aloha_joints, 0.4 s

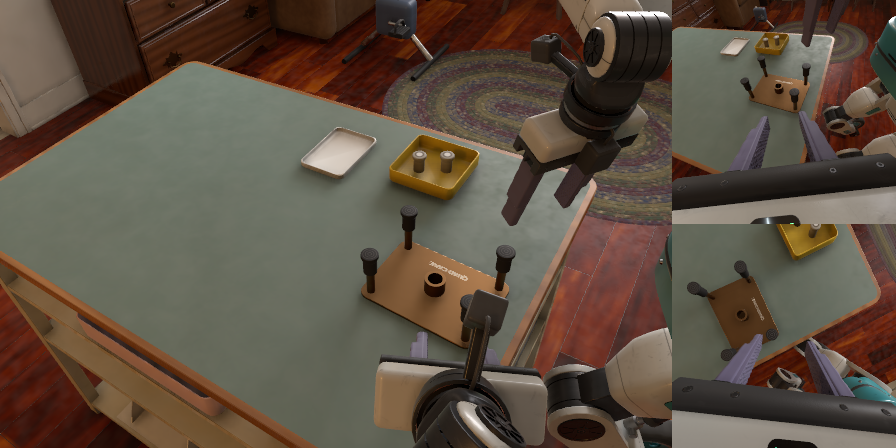R joints 118 20 -89 122 -67 100 -20, 309 -90 176, 13 -23 -97, -87 -50 0, 70. L joints 95 69 -89 110 134 -63 -57, 418 143 174, 0 -77 -64, -100 0 0, 48. Torso joints 225. Base. Camera 449 497 689, 16 -71 -69, -99 -16 -7
[1.662, 1.202, -1.547, 1.918, 2.337, -1.108, -0.989, 0.38, 2.055, 0.356, -1.546, 2.121, -1.167, 1.747, -0.342, 0.55, 0.225, 0.000, 0.000, 0.000]

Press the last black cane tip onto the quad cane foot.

done
